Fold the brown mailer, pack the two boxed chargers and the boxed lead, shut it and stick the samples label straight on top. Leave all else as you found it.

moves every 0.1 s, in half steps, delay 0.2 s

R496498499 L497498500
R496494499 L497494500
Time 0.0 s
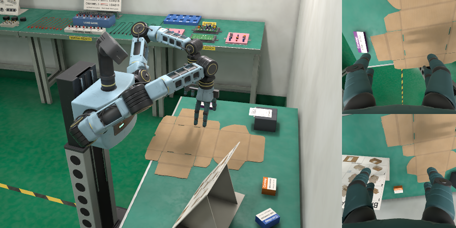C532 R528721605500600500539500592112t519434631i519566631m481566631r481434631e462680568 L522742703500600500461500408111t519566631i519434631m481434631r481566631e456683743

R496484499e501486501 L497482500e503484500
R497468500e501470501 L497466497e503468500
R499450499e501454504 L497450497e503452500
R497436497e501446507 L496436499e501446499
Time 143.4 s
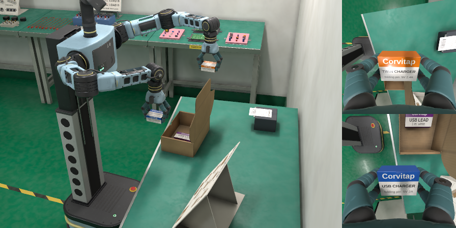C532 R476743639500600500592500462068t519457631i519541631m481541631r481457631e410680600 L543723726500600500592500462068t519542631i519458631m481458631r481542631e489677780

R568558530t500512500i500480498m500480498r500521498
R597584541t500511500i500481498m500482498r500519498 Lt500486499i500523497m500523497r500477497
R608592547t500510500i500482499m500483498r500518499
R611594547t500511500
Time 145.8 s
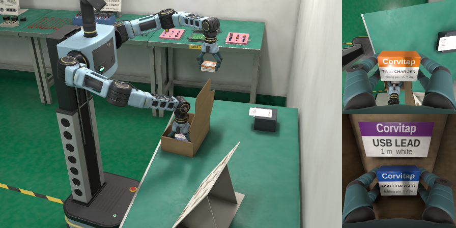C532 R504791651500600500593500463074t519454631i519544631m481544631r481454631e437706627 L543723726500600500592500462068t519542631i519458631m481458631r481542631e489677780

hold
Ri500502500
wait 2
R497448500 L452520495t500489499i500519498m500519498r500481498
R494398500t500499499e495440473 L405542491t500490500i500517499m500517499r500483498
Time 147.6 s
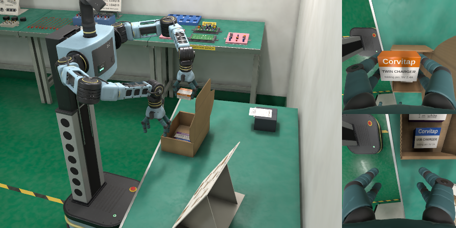C532 R475763639501600500593500463082t519451631i519549632m481549631r481451631e412687600 L513750699499600501593501463069t519543631i519458631m481458631r481543631e491686775

L515584459t500491500i500516499r500484499e492544442
Le495524470
hold
L500504500
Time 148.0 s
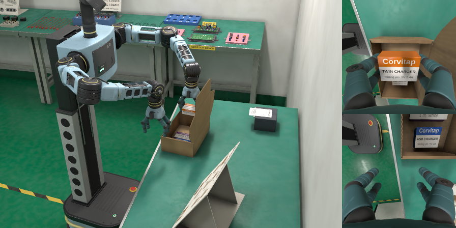C532 R475763639500600500593500463082t519451631i519549632m481549631r481451631e412687600 L518765686499600501593501463069t519543631i519458631m481457631r481543631e491693757

L499502501
hold
hold
hold
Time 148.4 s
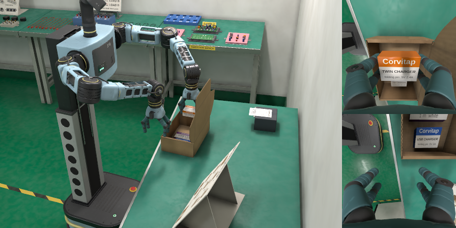C532 R475763640500600500593500463082t519451631i519549632m481549631r481451631e412687600 L518766686500600500593500463069t519543631i519458631m481457631r481543631e491694756

L500498503
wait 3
L499536499
L499574499500502500500
L499606499
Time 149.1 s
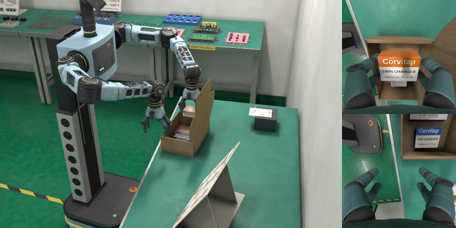C532 R475763639500600500593500463082t519451631i519549632m481549631r481451631e412687600 L518766686500600500593500463069t519543631i519458631m481457631r481543631e491694756

L499612499
L497602500
L497582503t500493500i500512499m500512499r500488499
L497552503t500498500i500504500m500504500r500496500
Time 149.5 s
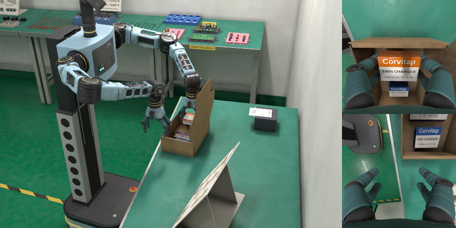C532 R475763639500600500593500463082t519451631i519549632m481549631r481451631e412687600 L518780685499600500592501462069t519543631i519458631m481457631r481543631e489702753

L497526503t500501500i500499500m500499500r500501500
Lt500503500i500497500m500497500r500503500
Lt500505500i500495500m500495500r500505500
Lt500505500i500495500m500494500r500505500
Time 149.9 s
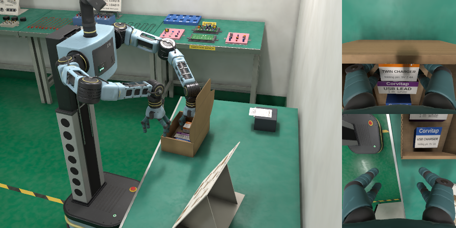C532 R475763639500600500593500463082t519451631i519549632m481549631r481451631e412687600 L518791685500600500592500462071t519544631i519456631m481456631r481544631e487708750

Lm500496500
Lt500501500i500498500m500499500r500502500
hold
hold
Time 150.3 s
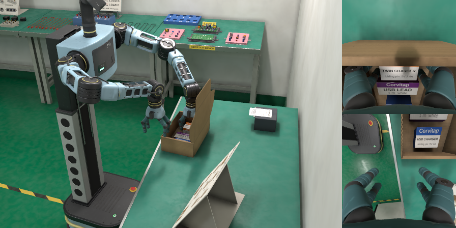C532 R475763639500600500593500463082t519451631i519549632m481549631r481451631e412687600 L518791685500600500592500462082t519549631i519451631m481451631r481549631e487708750

R499500501493466501500t500513500i500489499m500488500r500513500 L499450501e510468504
R497500503489432503500 L497400503t500494500i500505500m500505500r500494500
R499498504483404506500t500513500i500489499m500488500r500512500 L493362516496500501500t500488500i500511500m500511500r500488500
R499498504482396507500t500512500i500488500m500488500r500512500 L483356534490500504500t500488500i500511500m500511500r500488500
R499498504482392507500t500512500i500488500m500488500r500512500e520490514 L468374567483500509500t500488500i500511500m500511500r500488500
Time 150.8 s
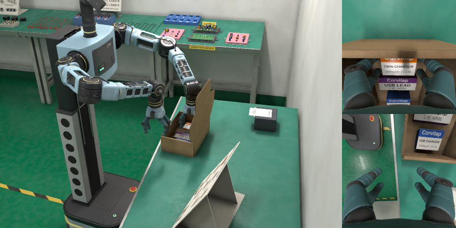C532 R475763639499600498597500477066t519460631i519542631m481542631r481459631e413687601 L518785685500600500592500462080t519548631i519451631m481452631r481548631e489704752

R499498504482392507500t500511500i500488500m500488500r500512500 L453400597476500513500t500488500i500511500m500511500r500488500
R499498504482392507500t500505500i500490500m500494500r500505500 L440424621472500514500t500488500i500512500m500512500r500488500e486472680
R496498504482392507500t500504500i500495500m500495500r500505500 L442436631469502514500t500495500i500512500m500512500r500489500e467482683
R497498503482392507500t500501500i500499500m500498500r500502500 L476432613468502516500t500495500i500506500m500506500r500495500
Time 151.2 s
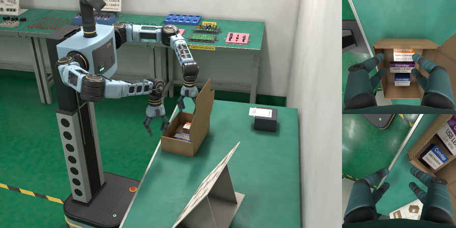C532 R475763639500599487593504536039t519474631i519529631m481529631r481472631e416685603 L514765693498600491593499462052t519533631i519464631m481465632r481534631e492694770

R496498501482392507500t500507498i500490497m500488497r500512497 L521422585468502516500i500506500m500505500r500496500
R497500500482392507500t500500501i500499500m500499500r500501500e499488501 L570416540469500517500t500492498i500511497m500511497r500490497
R497502497482392507500t500507498i500488497m500488497r500512497 L605418505468500516500t500499500i500502499m500503499r500499500
R497502497482392507500t500498501i500503501m500503501r500497501 L624420482468500516500r500500501
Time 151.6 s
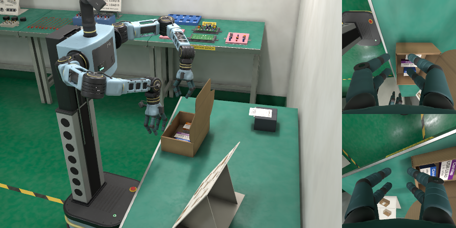C532 R475762640507598479555514582029t519478630i519523631m481523631r481478631e417684603 L510753712490596474592499462034t519525631i519474632m481474632r481525631e486692796

R496500499482392507500e490496496 L630422473466500515500t500502501i500497501m500497501r500503501e527498426
R494498500482392507500e484486493 L630422470468500513500e531494402
R494498500482392507500i500503501 L623426472468500510500
R496498499482392507500 L586446478476500507500
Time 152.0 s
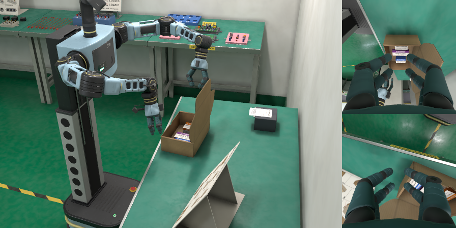C532 R475763639517596477498524597024t519479630i519520630m481520630r481481630e415682602 L528740711481588457592501462029t519523631i519477631m481478631r481523631e488692792

R496500499482392507500 L544470487
R496498499482392507500
R496498501483396506500e477490492
R496498501487426504500
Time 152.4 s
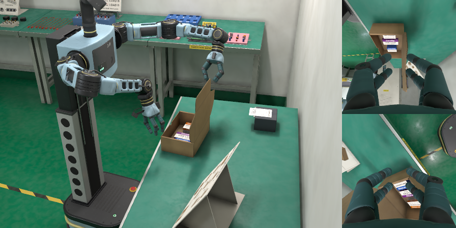C532 R475763640526594479448531579028t519478631i519523631m481522631r481478631e411680600 L544731707476580446592501461030t519523631i519477631m481477631r481523631e491691777

hold
hold
hold
R499500499500498500500
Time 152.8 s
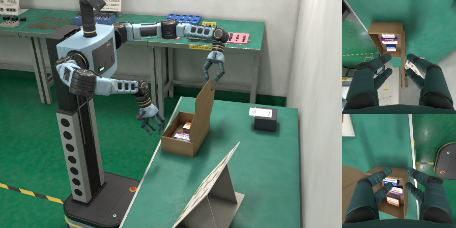C532 R475763640532594487414534538028t519478631i519523631m481523631r481478631e407678599 L545730706476580445592500461030t519523631i519477631m481477631r481523631e491691776

hold
R497498500
L497498500
hold
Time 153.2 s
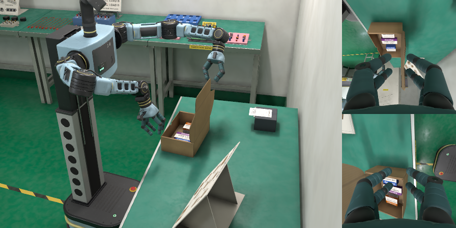C532 R475763640532594487413534536028t519478631i519523631m481523631r481478631e407678599 L545730706476580445592500461030t519523631i519477631m481477631r481523631e492691776

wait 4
L494498500
hold
hold
hold
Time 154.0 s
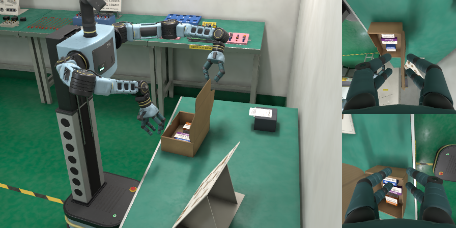C532 R475763640532594487413534536028t519478631i519523631m481523631r481478631e407678599 L545730706476580445592500461030t519523631i519477631m481477631r481523631e492691776

hold
B505499501
B511499501
B513499501
hold
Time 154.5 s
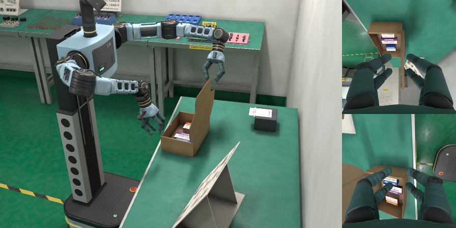C532 R476762639532594487413535536028t519478631i519523631m481523631r481478631e408678598 L545730706477580444592500461030t519523631i519477631m481477631r481523631e492691776

hold
hold
hold
hold
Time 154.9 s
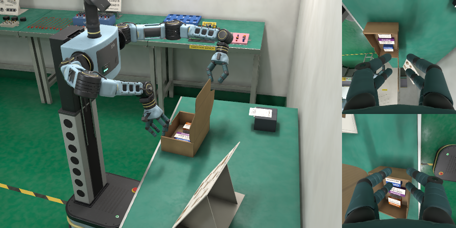C532 R479763638532594487413534536028t519478631i519523631m481523631r481478631e411678597 L549731704476580445592501461030t519523631i519477631m481477631r481523631e495691775

hold
hold
hold
hold
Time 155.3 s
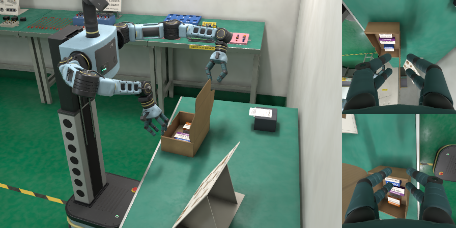C532 R479763638532594487413534536028t519478631i519523631m481523631r481478631e411678597 L548730705477580444592500462030t519523631i519477631m481477631r481523631e495691775

hold
hold
hold
R500492500 L497504500
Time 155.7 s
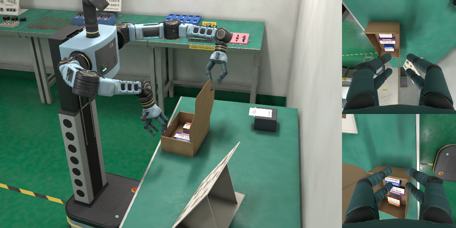C532 R478762638532594487413534536028t519478631i519523631m481523631r481478631e411678597 L548730705477580444592500462030t519523631i519477631m481477631r481523631e495691775

R497450500 L497530500
R497400500 L499554499
R499364501 L497552500
R499350501e466446503 L497532500
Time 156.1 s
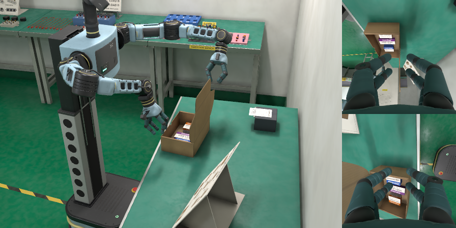C532 R479759638532594487413534536028t519478631i519523631m481523631r481478631e410677597 L548733705476580445592500462030t519523631i519477631m481477631r481523631e495691775

R504346504e476444510
R517348508e490444518
R550368518
R584392529
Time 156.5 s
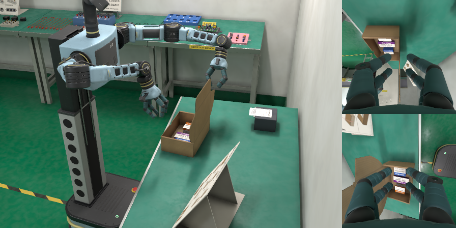C532 R479738638532594487413535536028t519478631i519523631m481523631r481478631e404669597 L548738704476580444592500461030t519523631i519477631m481477631r481523631e495694774

R615424540
R633448547
R642464549e613490591
R642468549
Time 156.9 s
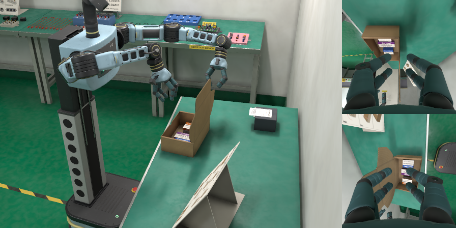C532 R493718642531594487413534536028t519478631i519523631m481523631r481478631e411662603 L548738704477580445592500462030t519523631i519477631m481477631r481523631e495695774

R642470549
R635472545
R598480534
hold
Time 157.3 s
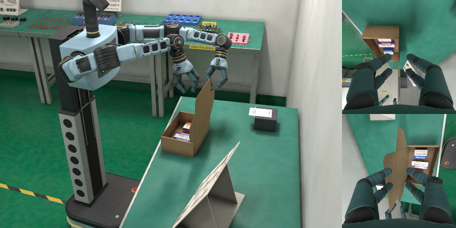C532 R517713650530595487413532536028t519478631i519523631m481523631r481478631e430661619 L548738705477580444592500462030t519523631i519477631m481477631r481523631e495695775

hold
hold
hold
hold
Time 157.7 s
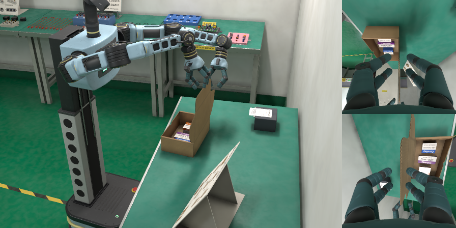C532 R527711653531594487413533536028t519478631i519523631m481523631r481478631e438664630 L549738705477580444592500462030t519523631i519477631m481477631r481523631e495694775

R499522499t500502499i500496499m500496499r500503499 L490518487
R497542497t500508498i500488497m500488497r500512497 L484534473i500501500m500501500
R494552497t500502499i500496499m500496499r500504499e504516493 L480546463t500493498i500510497m500510497r500490497
R494546494t500510497i500484495m500484495r500516495 L480544463t500495500i500505500m500505500r500495500
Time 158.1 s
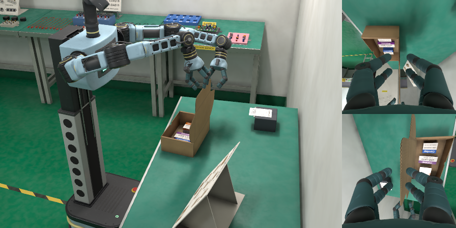C532 R527713653532594487413534536026t519479630i519521631m481521631r481479631e438665630 L548740704477580444592500462030t519523631i519477631m481477631r481523631e495695774

R494536497t500501502i500499502m500499502r500500502 L483540469t500496500i500504500
R496526499t500501502i500500502m500500502r500500502 L486532478t500498500i500504500m500504500r500497500
Rt500500502i500501503m500501503r500499503 L489524483t500487495i500520492m500520492r500480492
R494506500499500499500t500504500i500498501m500498501r500502501 L491516489t500496500i500504500m500504500r500496500
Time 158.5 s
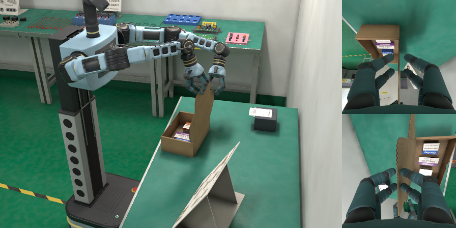C532 R527720653532594487413534536009t519486630i519511629m481511629r481489629e439667628 L546747698476580445592500461019t519518631i519483631m481482631r481518631e495698772

R489502503496500493500t500505500i500496500m500496500r500504500 Li500501502m500501502r500499502
R480502506493500485500t500505500i500495500m500495500r500505500 Lt500501503i500492504m500493504r500507504
R466506512488500472500t500504500i500495500m500496500 Lt500498501m500495502r500505502
R454514516484500459500t500505500i500496500m500496500r500502500 Lt500496500
